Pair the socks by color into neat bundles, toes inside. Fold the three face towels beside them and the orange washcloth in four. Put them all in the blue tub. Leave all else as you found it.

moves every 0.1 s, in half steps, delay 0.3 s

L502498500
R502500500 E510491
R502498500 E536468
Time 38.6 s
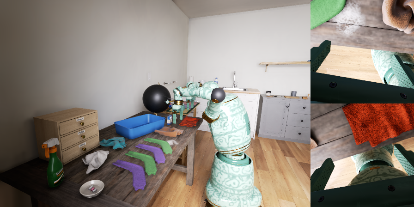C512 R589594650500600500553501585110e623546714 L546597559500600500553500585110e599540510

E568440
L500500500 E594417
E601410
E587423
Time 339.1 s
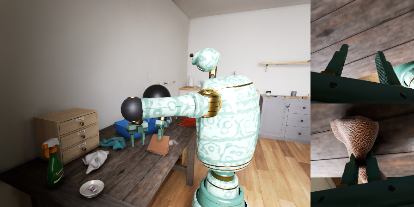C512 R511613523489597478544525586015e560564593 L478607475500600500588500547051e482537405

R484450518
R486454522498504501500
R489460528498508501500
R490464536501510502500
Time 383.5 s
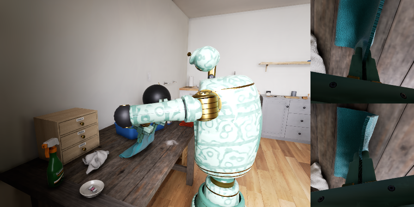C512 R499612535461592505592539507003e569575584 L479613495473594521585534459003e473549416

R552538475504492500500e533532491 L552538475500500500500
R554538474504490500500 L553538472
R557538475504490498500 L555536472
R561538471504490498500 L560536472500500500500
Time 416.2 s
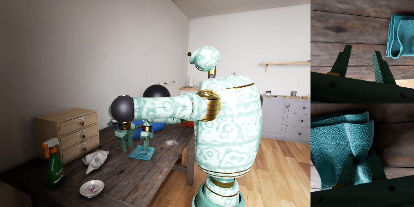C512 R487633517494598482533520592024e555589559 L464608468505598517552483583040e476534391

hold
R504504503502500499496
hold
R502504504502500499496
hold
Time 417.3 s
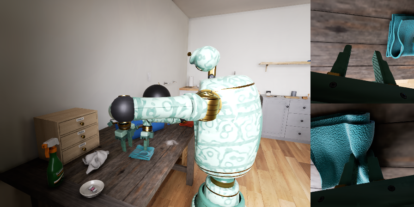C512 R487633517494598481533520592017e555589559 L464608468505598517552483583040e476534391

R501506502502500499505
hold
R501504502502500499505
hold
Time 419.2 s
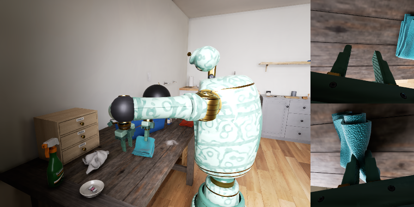C512 R488613520491597478535524591011e553579568 L464608468505598517552483583040e476534391

R505434542496514502500
R504444547496516502500
R505454548496518502500e518474529
R507460552498518501500e520478528
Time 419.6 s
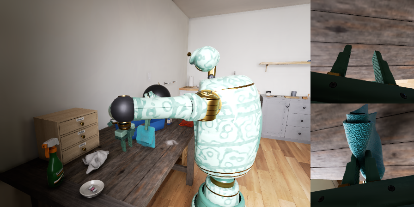C512 R489597527487596477543527586011e554569577 L464608468505598517552483583040e476534391

R507462556498518501500e524476531
R510466562497520499500e526476532
R509468566497520499500
R509476571498518501500
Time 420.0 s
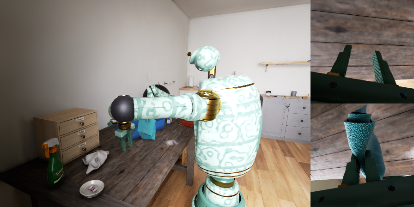C512 R491587538483596477554529579011e558563584 L464608468505598517552483583040e476534391

R510484568498518501500
R507490543498512501500
hold
hold
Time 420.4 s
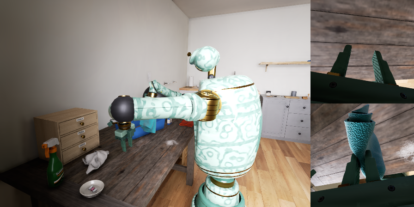C512 R493581553479595478564531570011e566559590 L464608468505598517552483583040e476534391

hold
hold
hold
hold
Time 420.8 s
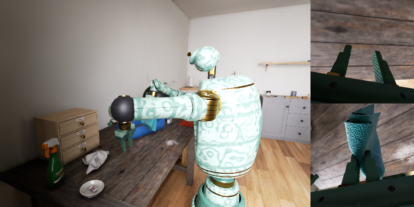C512 R493580557478595478567531568011e567559591 L464608468505598517552483583040e476534391

hold
hold
hold
hold
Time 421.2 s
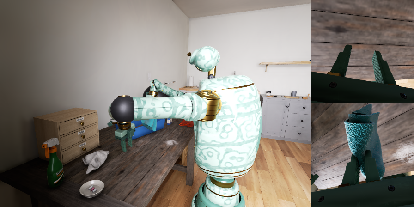C512 R493580557478595478566531568011e567559591 L464608468505598517552483583040e476534391

hold
hold
hold
hold
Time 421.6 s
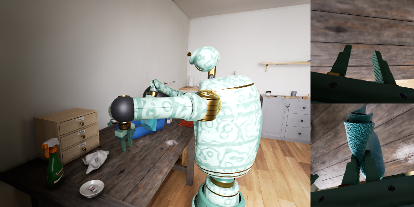C512 R493580557478595478566531568011e567559591 L464608468505598517552483583040e476534391

hold
hold
hold
hold
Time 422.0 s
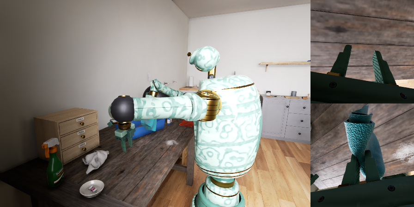C512 R493580557478595478566531568011e567559591 L464608468505598517552483583040e476534391

hold
hold
hold
hold
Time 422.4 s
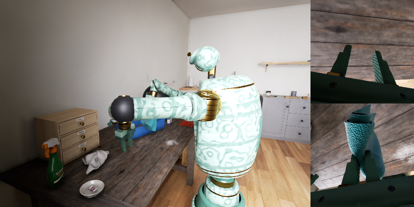C512 R493580557478595478566531568011e567559591 L464608468505598517552483583040e476534391

hold
hold
hold
hold
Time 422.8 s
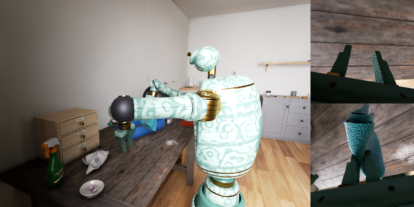C512 R493580557478595478566531568011e567559591 L464608468505598517552483583040e476534391

hold
hold
hold
hold
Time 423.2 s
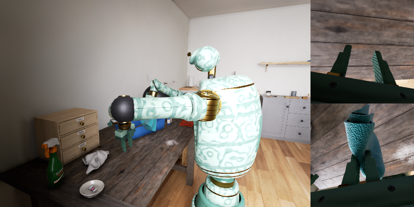C512 R493580557478595478566531568011e567559591 L464608468505598517552483583040e476534391

hold
hold
hold
hold
hold
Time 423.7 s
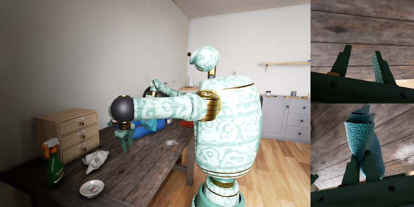C512 R493580557478595478566531568011e567559591 L464608468505598517552483583040e476534391

hold
R502498499
R505498497 B502500500
R511498495 B505500500
R514500493 B508500500
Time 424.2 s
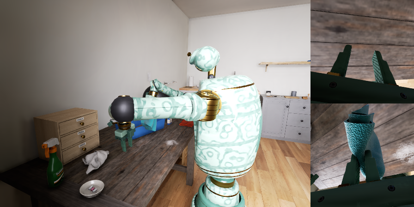C512 R493580557478595478566531568011e567559591 L464608468505598517552483583040e476534391

R518500491 B510500500
R523500491 B512500500
R525498488 B513500500
R525500488e513504505 B514500500
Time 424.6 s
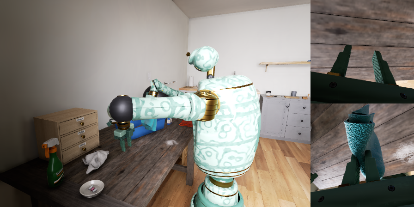C512 R493580556478595478566531568011e566559593 L462608469505598517552483583040e473534392

R527500487e515506504 B515500500
R527498487 B515500500
R527498487 B514500500
R525500488 B514500500
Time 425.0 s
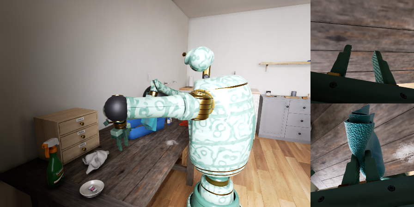C512 R493580557478595478566531568011e564559597 L457608471505598517552483583040e468534395

R523498489 B513500500
R519498493 B510500500
R516498492 B508500500
R514498493 B506500500
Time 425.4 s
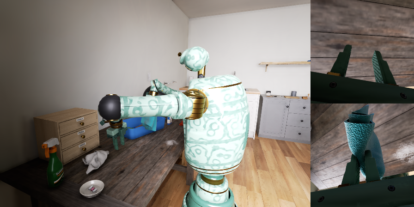C512 R493580557478595478566531568011e562559601 L451608474505598517552483583040e463534398

B504500500
hold
R502498499
hold
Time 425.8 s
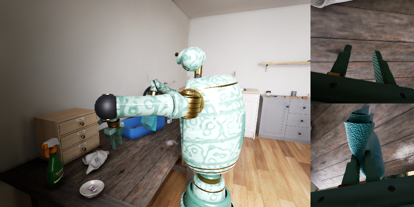C512 R493580557478595478566531568011e561558603 L448608475505598517552483583040e460534399

hold
hold
hold
hold
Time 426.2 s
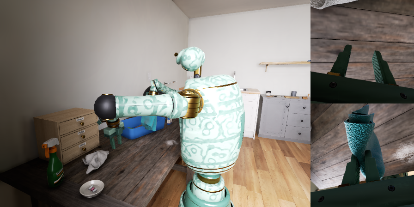C512 R493580557478595478566531568011e561558603 L448608476505598517552483583040e460534399

hold
R493488532
R487478566
R484476578
R482480575
R479486572
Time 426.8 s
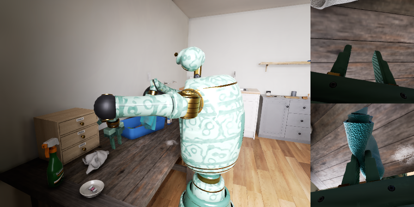C512 R492578564478595478566531568011e562556604 L448608475505598517552483583040e460534399

R479490572e495498498
R478492570
R475496569
R469500570
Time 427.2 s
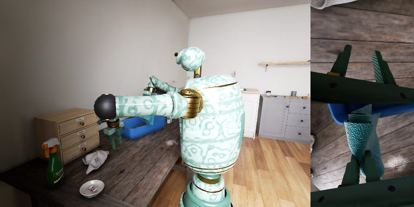C512 R487575580479595477566531568011e563554605 L448608475505598517552483583040e460534399

R465504570
R462508569
R462514569
R471518560
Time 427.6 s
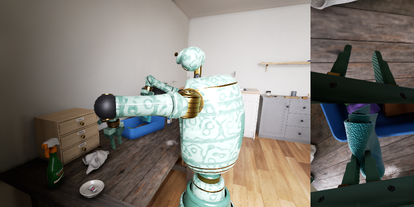C512 R481575596479595477566531568011e558553604 L448608476505598517552483583040e460534399

R482522551
R495528540e484514490
R502536532
R504548527
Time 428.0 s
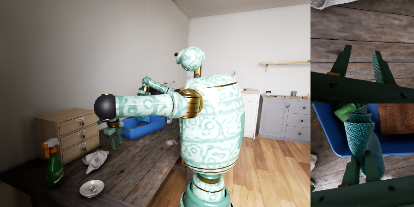C512 R475579609478595477566531568011e551552600 L448608476505598517552483583040e460534399

R507556523
R509558524
R514560524
R518562525
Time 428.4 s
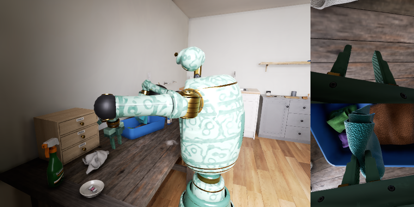C512 R476589616478595478566531568011e550557599 L448608476505598517552483583040e460534399

R523562525501502497500
R525560526
R525558526502500499500
R525556526504500498500
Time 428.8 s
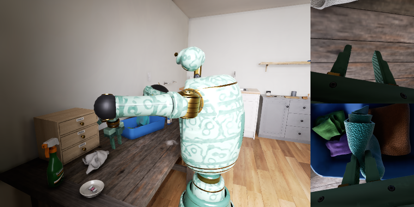C512 R479603622479595478567530568011e553563598 L448608476505598517552483583040e460534399

R525550526505500496500
R525544524506500495500
R524538522506502495500
R522532523506502495500
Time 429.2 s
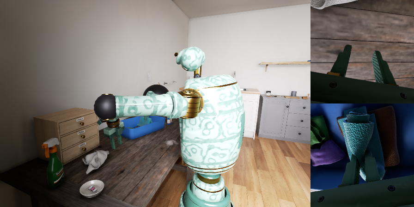C512 R485615627481596480567528569011e555566598 L448608476505598517552483583040e460534399

R521526521506500495500
R519518517506498495500
R517514516505500496500
R512508512
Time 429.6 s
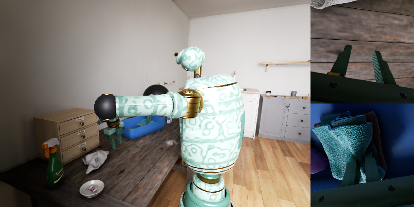C512 R489623632485597484568522569011e556568597 L448608476505598517552483583040e460534399

R504502505
R503500501502500499500
hold
hold
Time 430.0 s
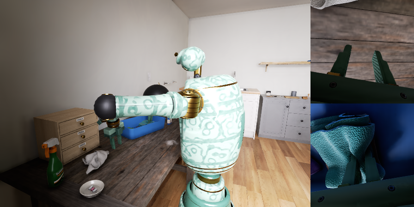C512 R492624635486598486569520570011e556568598 L448608476505598517552483583040e460534399

R500500500502500499510
R500500500502500499507
hold
hold
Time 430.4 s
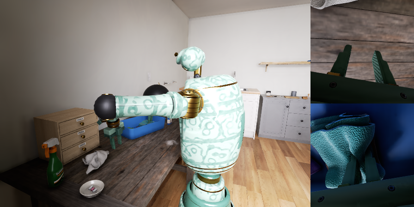C512 R492624635486598486569519570021e556568598 L448608476505598517552483583040e460534399

R500500500500500500518
R500498500
R500496500500500500524
hold
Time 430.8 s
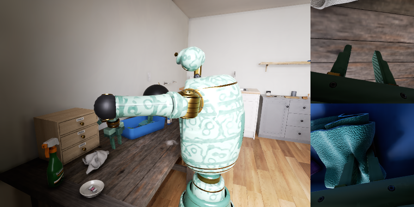C512 R492624635487598487569519570030e556568598 L448608476505598517552483583040e460534399

R502494499
R502486499
R503476501502500499500
R504462503
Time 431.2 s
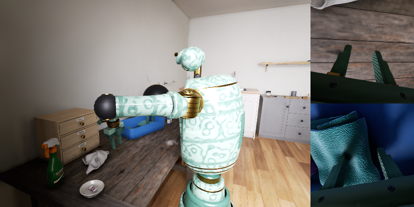C512 R492624635487598487569519570054e556568598 L448608476505598517552483583040e460534399

R505450502503500496500
R505444502
R504446500504500498500
R502446495507500501500
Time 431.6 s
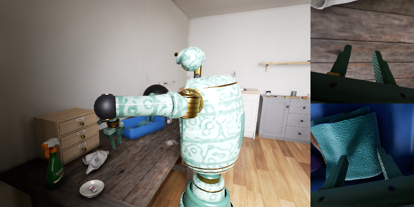C512 R492616635488599488569517570054e558566599 L448608476505598517552483583040e460534399

R503450488512500503500
R504450476516500506500
R505448464516500506500
R505446455514502507500
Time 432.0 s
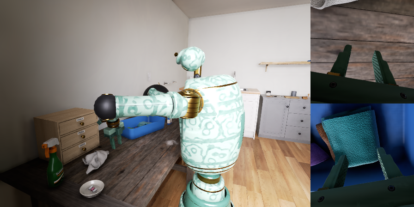C512 R493604634487599494569513571054e562563602 L448608476505598517552483583040e460534399

R504448454513502505500
R503468470508500503500
R501488488
hold
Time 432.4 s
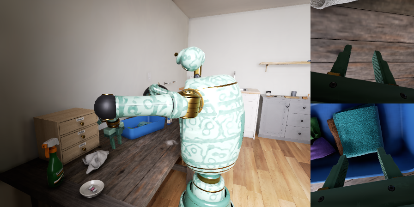C512 R494593625483598507569507572054e570561605 L448608476505598517552483583040e460534399

hold
R493496466502488499500 L491494495499502503503
R485492432502476499500 L482488491501504506504
R482490420502472499500 L477486489501506506500
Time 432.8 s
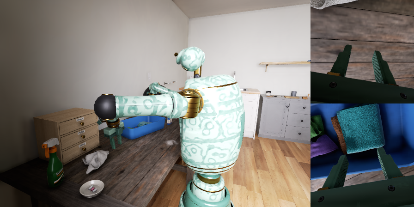C512 R494592624483598507569507572054e570561605 L448608476505598517552483583040e460534399

R481492423504472498500 L478488491499506507500
R482494425503472496500e472508489 L479490492499506507500
R479494424501472497500 L479490492499506507503
R477496424502472499500 L478490491499506507500
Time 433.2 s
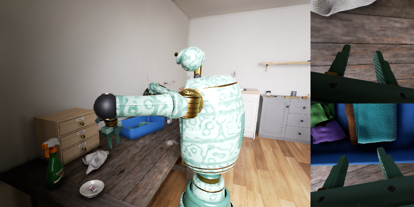C512 R490590608482598507554504584054e568561605 L444606474501599516556486581044e461533398

R476496427504472498500 L478490491499506507500
R475496428504472498500 L479490492499504507500
R473496429502472499500 L480490494499504507503
R470498432502472499500e453508476 L480492494499506507500
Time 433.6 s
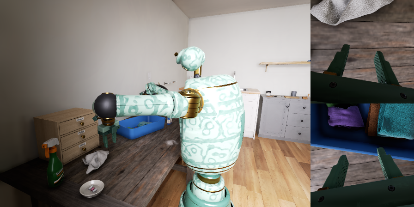C512 R485589592483598505535501594054e560562602 L439604472497599516561489579047e461532397

R466498434502472499500e450510470 L480494494499506507500
R464500433500472500500e451508468 L480494494500504504500
R463500436500474500500e452510465 L480494494499504503503
R463502436499474503500 L482494495499504503500
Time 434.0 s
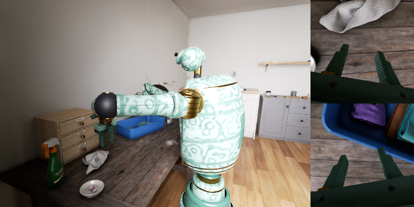C512 R478589577483598504514499599054e550563597 L434602471493599515564493576050e461532396

R460502435497474504503 L482494495501504502500
R461504437499474503500 L482494495501504502500
R463504436499474503500 L482496495499504503500
R463506436499476503500e462516449 L480496496
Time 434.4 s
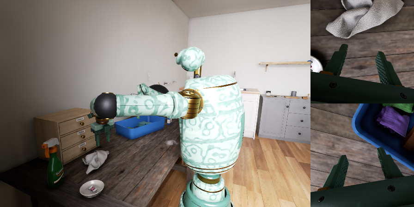C512 R469590563482598499494500600057e540565589 L429601470492598515567494574053e461532396

R461508437497476504500 L481496498498504501504
R461510437497474504500 L482496495498504501500
R461510437500474504500 L483496497499504503500
R459510437500474504500 L483496497499504503500
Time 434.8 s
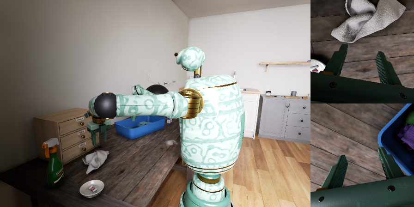C512 R460591549481598495475500597057e531568578 L425600469491599515569496572056e461532397

R460512439499474503503 L483498497499504503500
R460514439499474503500e470504437 L482498500
R458514440497476504500 L482498500501504502503
R458514440497476504500 L483498497
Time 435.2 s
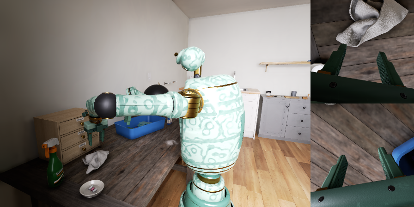C512 R451594535481598490456500590057e523569566 L421600468490599514571497570057e460533398

R459512446500476504500 L483498497498504501500
R476508467500484504500
R492502488 L498498501
hold
